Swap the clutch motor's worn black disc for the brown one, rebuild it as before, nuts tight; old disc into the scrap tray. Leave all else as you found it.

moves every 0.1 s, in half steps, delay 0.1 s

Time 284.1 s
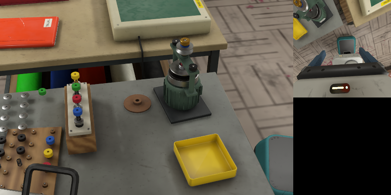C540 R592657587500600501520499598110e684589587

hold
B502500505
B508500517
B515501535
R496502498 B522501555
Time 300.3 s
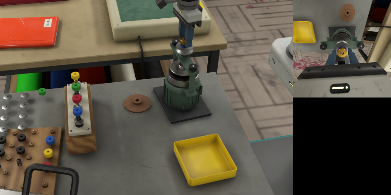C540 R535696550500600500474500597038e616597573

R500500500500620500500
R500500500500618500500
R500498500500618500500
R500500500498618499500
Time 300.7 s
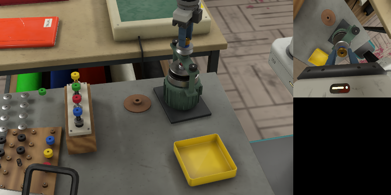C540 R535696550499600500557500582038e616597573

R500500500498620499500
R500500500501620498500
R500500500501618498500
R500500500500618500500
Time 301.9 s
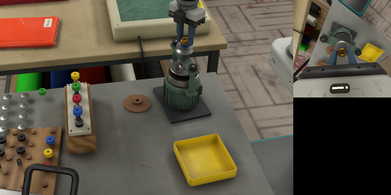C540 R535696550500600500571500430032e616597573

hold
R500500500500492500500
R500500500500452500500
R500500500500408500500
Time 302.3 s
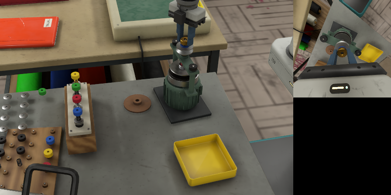C540 R535696550500600500575500434031e616597573

R500500500500386500500
R500500500499382502500
R500500500499380502500
R500500500499380502500
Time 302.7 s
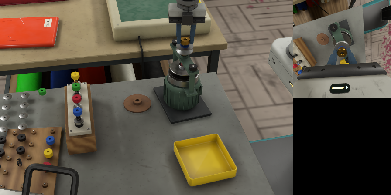C540 R535696550500600500599500511031e616597573

R500500500499380502500
R500500500499382502500
R500500500499382502500
R500500500499380502500
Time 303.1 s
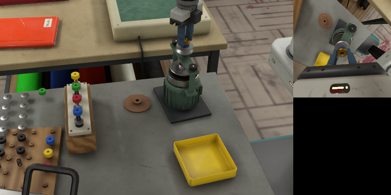C540 R535696550500600500556500583031e616597573

R500500500499380502500
R500500500499382502500
R500500500499382502500
R500500500499380502500
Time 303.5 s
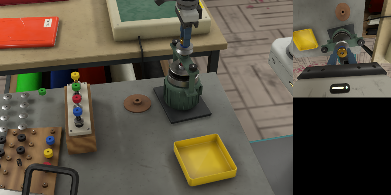C540 R535696550500600500472500596031e616597573

R500500500500380500500
R500500500500382500500
R500500500500382500500
R500500500500380500500
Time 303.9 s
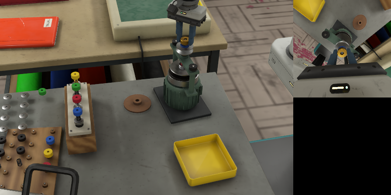C540 R535696550500600500409500541031e616597573

R500500500500380500500
R500500500500380500500
R500500500500380500500
R500500500499382502500
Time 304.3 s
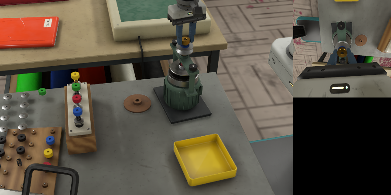C540 R535696550500600500410500455031e616597573

R500500500499382502500
R500500500500388500510
R500500500500428500507
hold
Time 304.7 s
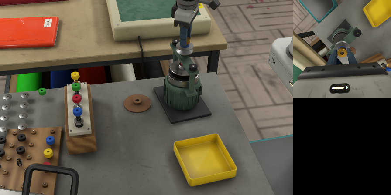C540 R535696550500600500471500404036e616597573

hold
R500498500499508502500
R500500500500548500500
R500500500500592500500
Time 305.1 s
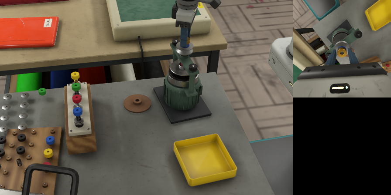C540 R535695550500600500470500405038e616597573

R500500500500614500500
R500498500500618500500
R500498500500620500500
R500500500500620500500
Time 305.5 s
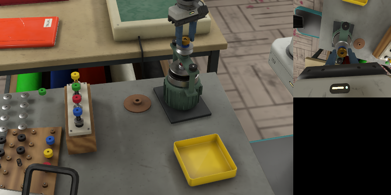C540 R535695550500600500409500458038e616597573

R502500501498620499500
R502500501498618499500
R500500500500618500500
R500500500501618498500
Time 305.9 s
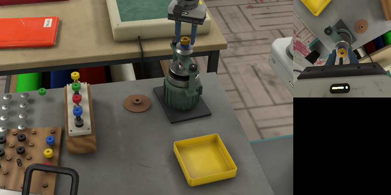C540 R535695550500600500409500542038e616597573

R500500500501620498500
R500500500500620500500
R500500500500618500500
R500498500498618499500
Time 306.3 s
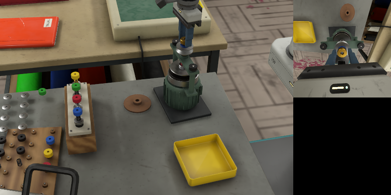C540 R535696550500600500474500597038e616597573

R500500500498620499500
R500500500500620500500
R500500500500618500500
R500498500500618500500
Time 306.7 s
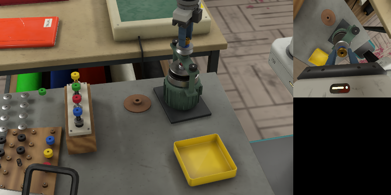C540 R535696550500600500558500582038e616597573

R500500500500620500500
R500500500500620500500
R500500500498618499500
R500500500498618499500
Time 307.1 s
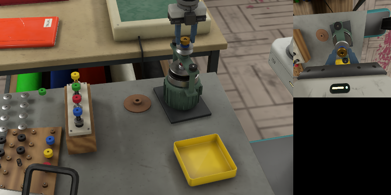C540 R535696550499600500600500508038e616597573

R502500501500618500500
R500500500501612498500
R500498500500570500500
R500500500500526500500
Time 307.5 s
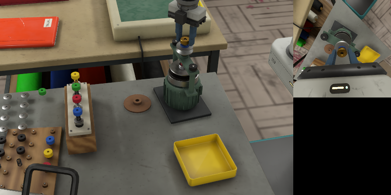C540 R535696550500600500575500433038e616597573

hold
hold
R500498500500500500462
hold
hold
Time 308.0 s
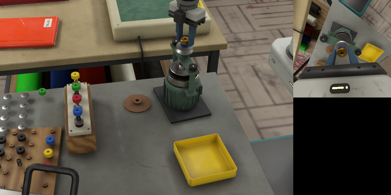C540 R535696550500600500571500430038e616597573

hold
R500500500500492500500
R500500500500452500500
R500500500500408500500
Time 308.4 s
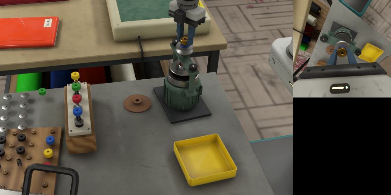C540 R535695550500600500573500431031e616597573

R500500500500386500500
R500500500500382500500
R500500500500380500500
R500500500499380502500
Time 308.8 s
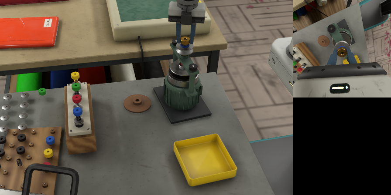C540 R535695550500600500600500500031e616597573

R500500500499380502500
R500500500499382502500
R500500500499382502500
R500500500499380502500
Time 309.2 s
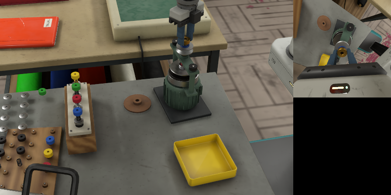C540 R535695550500600500564500577031e616597573

R500500500499380502500
R500500500499382502500
R500500500499382502500
R500500500500380500500
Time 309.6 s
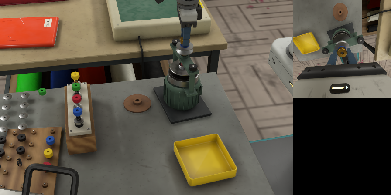C540 R535695550500600500483500599031e616597573

R500500500500380500500
R500500500500380500500
R500500500500382500500
R500500500500382500500
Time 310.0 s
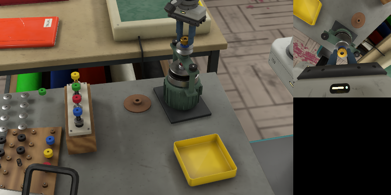C540 R535695550500600500413500550031e616597573

R500500500500380500500
R500500500499380502500
R500500500499382502500
R500500500500382500500
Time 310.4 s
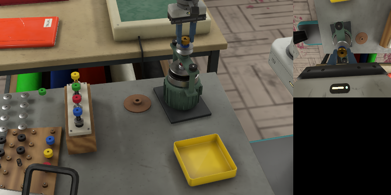C540 R535695550500600500406500466031e616597573

R500500500500380500500
R500500500499388502510
R500500500499430502507
R500500500500474500500
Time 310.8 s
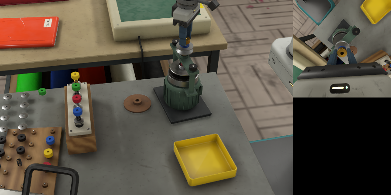C540 R535695550500600500464500407031e616597573

hold
R500500500500508500500
R500500500500548500500
R500500500500592500500
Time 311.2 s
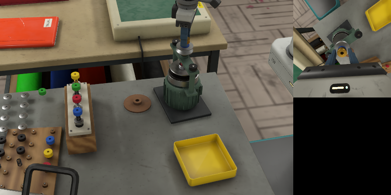C540 R535695550500600500473500404038e616597573

R500500500500614500500
R500500500500618500500
R500498500500620500500
R500500500500620500500
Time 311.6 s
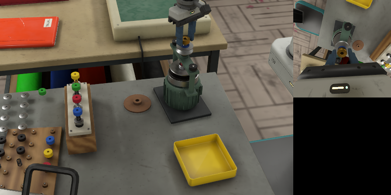C540 R535695550500600500415500448038e616597573

R502500501500618500500
R502500501500618500500
R500498500498620499500
R500500500498620499500
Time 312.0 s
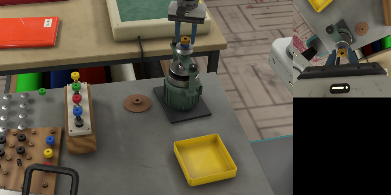C540 R535695550500600500405500532038e616597573

R500500500500618500500
R500500500501618498500
R500498500501618498500
R500500500500620500500
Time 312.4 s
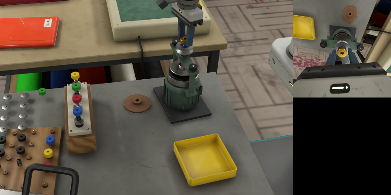C540 R535695550500600500464500593038e616597573

R500500500500620500500
R500500500500618500500
R500500500500618500500
R500500500500620500500
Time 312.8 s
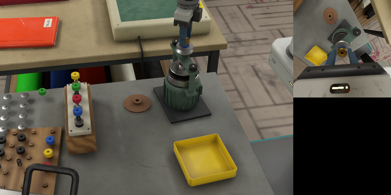C540 R535695550500600500548500588038e616597573

R502498501498620499500
R500500500498618499500
R500500500500618500500
R500500500500618500500
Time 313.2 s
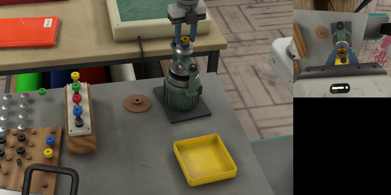C540 R535695550500600500598500519038e616597573

R500498500500620500500
R500498500500612500462
R500500500500570500500
R500500500500526500500
